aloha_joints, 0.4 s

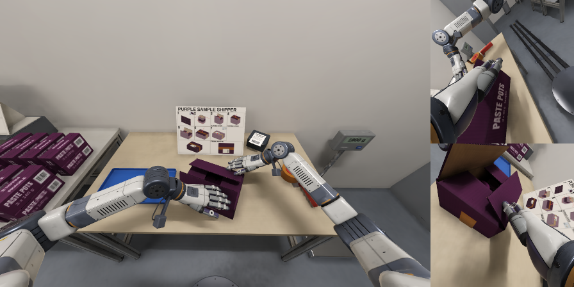R joints 33 33 -34 88 73 -75 -47, 543 -157 90, -2 4 -100, 28 96 3, 27, tips 55 104 74, 26 147 93, 2 145 110, -18 145 97, -40 121 88. L joints 38 46 -62 127 68 -61 -19, 356 52 136, 0 -6 -100, -9 99 -6, 30, tips 55 -104 74, 27 -143 97, 4 -154 102, -17 -145 97, -37 -123 82. Torso joints 751. Base. Head 0 43. Camera 132 0 688, 73 0 -68, 0 -100 0
[0.671, 0.809, -1.076, 2.212, 1.188, -1.057, -0.324, 0.31, 0.055, -0.104, 0.074, 0.027, -0.143, 0.097, 0.004, -0.154, 0.102, -0.017, -0.145, 0.097, -0.037, -0.123, 0.082, 0.583, 0.575, -0.592, 1.537, 1.279, -1.304, -0.825, 0.28, 0.055, 0.104, 0.074, 0.026, 0.147, 0.093, 0.002, 0.145, 0.110, -0.018, 0.145, 0.097, -0.040, 0.121, 0.088, 0.751, 0.000, 0.000, 0.000, 0.000, 0.749]

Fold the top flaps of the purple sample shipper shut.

[0.674, 0.805, -1.074, 2.205, 1.188, -1.061, -0.315, 0.31, 0.056, -0.104, 0.074, 0.027, -0.143, 0.097, 0.004, -0.153, 0.102, -0.017, -0.145, 0.097, -0.046, -0.124, 0.081, 0.537, 0.625, -0.561, 1.708, 1.270, -1.357, -0.543, 0.29, 0.055, 0.104, 0.074, 0.028, 0.140, 0.101, 0.004, 0.153, 0.103, -0.018, 0.145, 0.097, -0.040, 0.123, 0.085, 0.751, 0.000, 0.000, 0.000, 0.002, 0.749]
